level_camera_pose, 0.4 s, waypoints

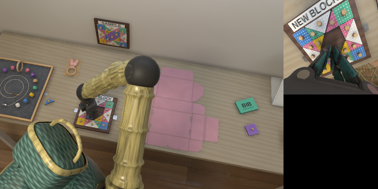R -224 1411 636, 0 100 0, 57 0 -82, 11. Base. Camera 2251, 3 88 47, 100 -3 0
R444853409500600500557500418011 B500500500

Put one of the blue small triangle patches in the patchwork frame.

R443854409500600500557500418007
